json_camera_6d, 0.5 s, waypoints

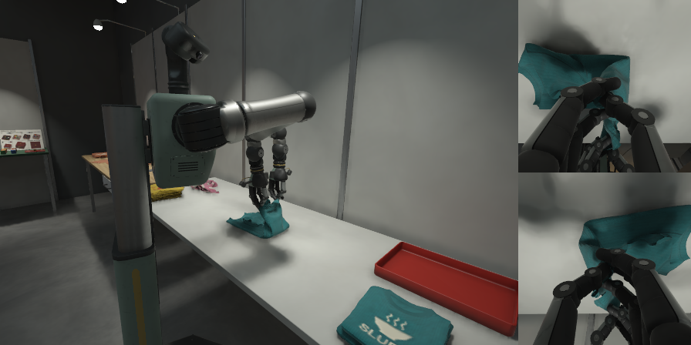R 9 139 1122, 12 96 27, -67 -13 74, 0, tips 0 -2 144, 23 -2 144, 0 16 148, -23 -2 145. L 90 121 1209, -4 99 14, 66 13 -74, 0, tips 0 -1 143, 23 10 141, 0 -14 148, -23 8 142. Base. Camera 533, 1 -98 -22
{"right": {"position": [0.009, 0.139, 1.122], "rotation": [-0.738, 0.266, -0.621, -0.665, -0.129, 0.735], "gripper": 0.000, "thumb": [0.000, -0.002, 0.144], "index": [0.023, -0.002, 0.144], "middle": [0.000, 0.016, 0.148], "ring": [-0.023, -0.002, 0.145]}, "left": {"position": [0.090, 0.121, 1.209], "rotation": [0.747, -0.066, 0.661, 0.664, 0.128, -0.737], "gripper": 0.000, "thumb": [0.000, -0.001, 0.143], "index": [0.023, 0.010, 0.141], "middle": [0.000, -0.014, 0.148], "ring": [-0.023, 0.008, 0.142]}, "base": [0.000, 0.000, 0.000]}

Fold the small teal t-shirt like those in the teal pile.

{"right": {"position": [-0.030, 0.158, 1.166], "rotation": [-0.738, 0.272, -0.618, -0.665, -0.137, 0.734], "gripper": 0.000, "thumb": [0.000, 0.005, 0.140], "index": [0.023, -0.001, 0.144], "middle": [0.000, 0.006, 0.145], "ring": [-0.023, -0.003, 0.144]}, "left": {"position": [0.051, 0.140, 1.254], "rotation": [0.747, -0.066, 0.662, 0.664, 0.137, -0.735], "gripper": 0.000, "thumb": [0.000, -0.017, 0.132], "index": [0.023, 0.011, 0.140], "middle": [0.000, 0.005, 0.141], "ring": [-0.023, 0.009, 0.141]}, "base": [0.000, 0.000, 0.000]}
